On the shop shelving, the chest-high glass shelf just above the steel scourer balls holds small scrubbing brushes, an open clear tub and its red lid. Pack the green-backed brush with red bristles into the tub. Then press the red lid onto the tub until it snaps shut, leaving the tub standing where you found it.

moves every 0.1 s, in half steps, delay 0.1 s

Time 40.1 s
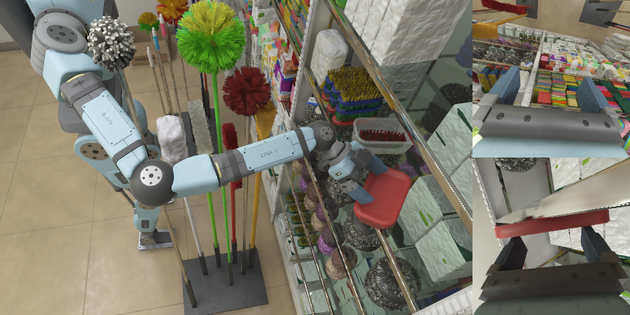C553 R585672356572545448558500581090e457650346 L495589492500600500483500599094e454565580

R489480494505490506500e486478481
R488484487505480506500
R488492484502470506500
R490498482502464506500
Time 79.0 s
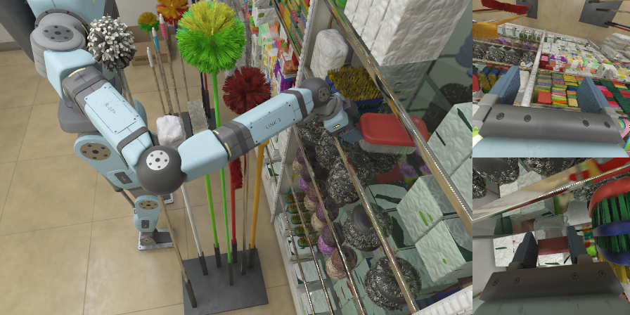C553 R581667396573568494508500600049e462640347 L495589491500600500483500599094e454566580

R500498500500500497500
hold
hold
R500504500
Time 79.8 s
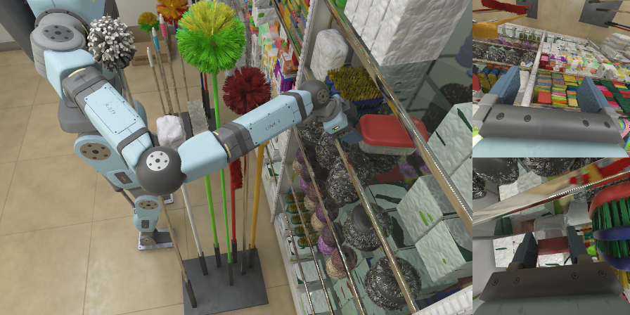C553 R581669396574567494508500600049e461641347 L495589491500600500483500599094e454566580

hold
hold
R500500500500500500523
hold
hold
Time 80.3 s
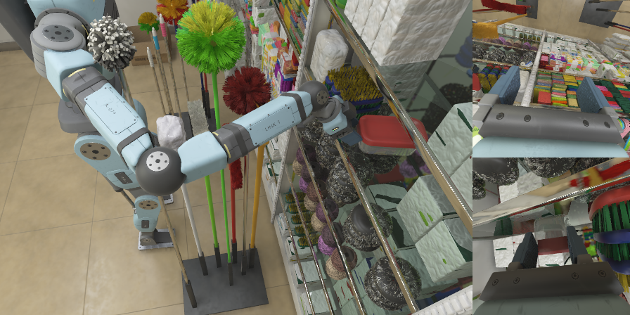C553 R581669396574567494508500600057e461641347 L495589491500600500483500599094e454566580

hold
hold
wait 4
R489496499
R475488499500498500500
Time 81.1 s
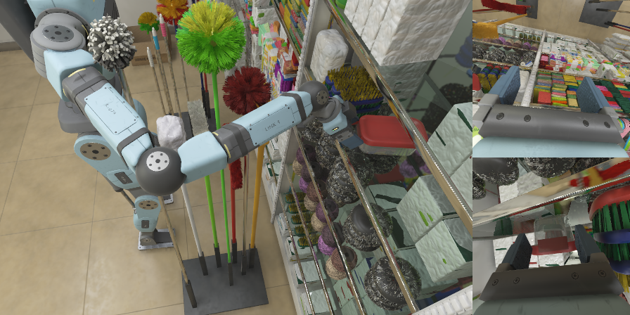C553 R580669396574567494508500600072e461641346 L495589491500600500483500599094e454566580

R465474497500494500500
R459460491500490500500
R457456479500486500500
R457458466500484500500e451470460
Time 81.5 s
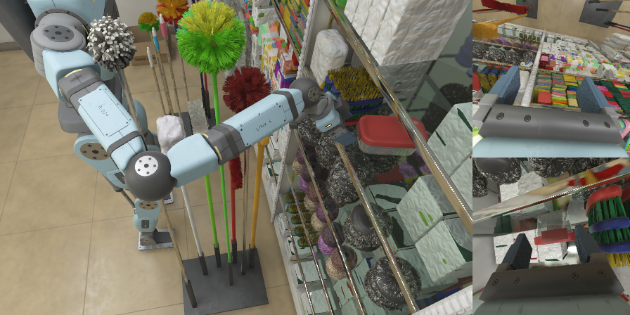C553 R572663395574567498502500600072e453638339 L495589491500600500483500599094e454566580

R457462455500484500500
R455468446500484500500
R454472442500484500500
R455470441500486500500
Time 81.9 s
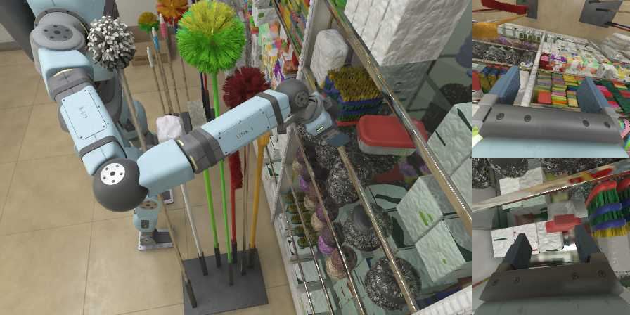C553 R563655384574567507490501600072e440632330 L495589491500600500483500599094e454565580

R470480460500490500500
hold
hold
L504502502
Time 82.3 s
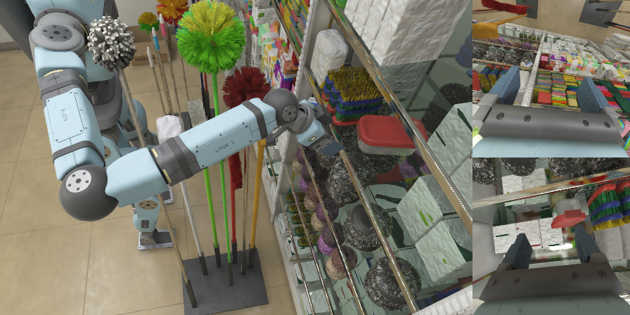C553 R557651377574567511484501599072e434630327 L495589491500600500483500599094e454565580

hold
R499500499
hold
R500500497
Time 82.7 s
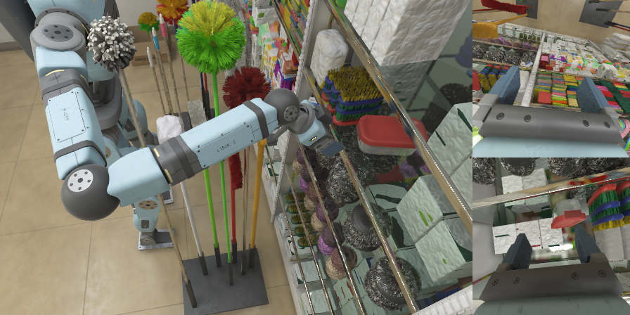C553 R557651377574567511484501599072e434630327 L495589491500600500483500599094e454565580

hold
hold
hold
hold
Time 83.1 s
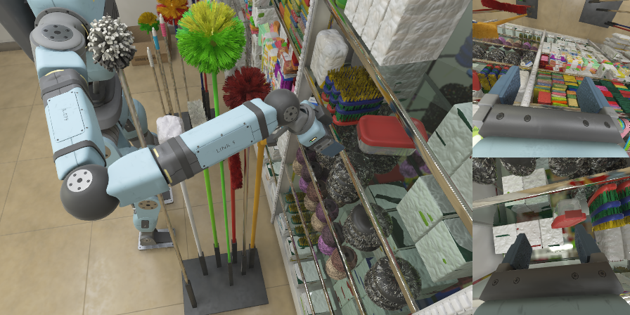C553 R558651377574567511484501599072e434630327 L496590491500600500483500599094e454565580

hold
hold
hold
hold
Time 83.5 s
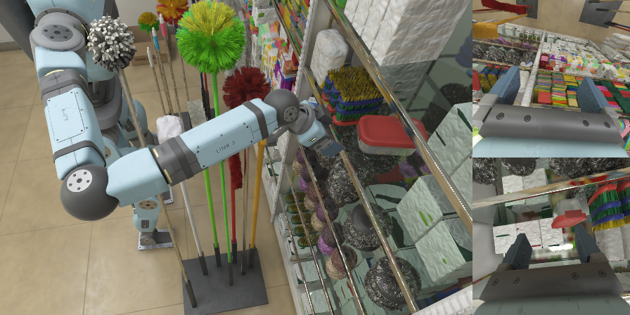C553 R557651377574567511484501599072e434630327 L495589491500600500483500599094e454565580

hold
hold
hold
hold
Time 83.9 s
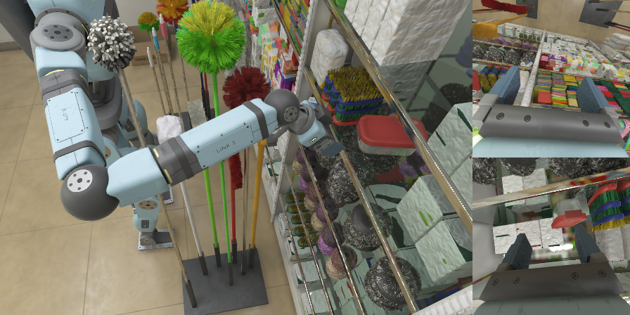C553 R558651377574567511484501599072e434630327 L495589491500600500483500599094e454565580

hold
hold
hold
hold
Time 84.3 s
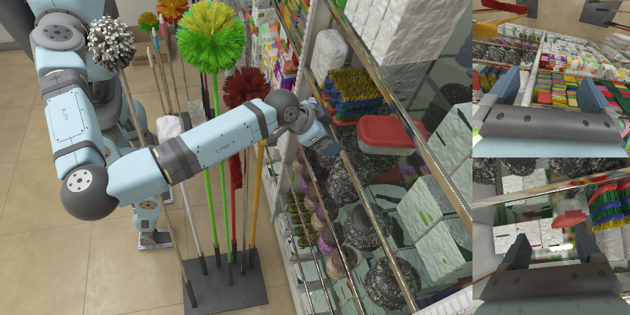C553 R557651377574567511484501599072e434630327 L495589491500600500483500599094e454565580

done
